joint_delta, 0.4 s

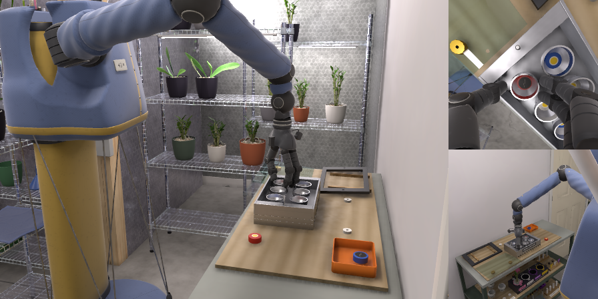R joints 105 28 -125 103 -61 7 -150, 759 -150 85, 0 -1 -100, 67 -74 1, 56, tips 0 -40 176, 15 39 178, -15 38 178. Torso joints 752. Base. Camera 870 -1510 551, -21 94 -26, 98 22 -1

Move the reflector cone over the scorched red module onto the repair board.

R497500499499503496499488t500507500i500494500m500494500 B500500500
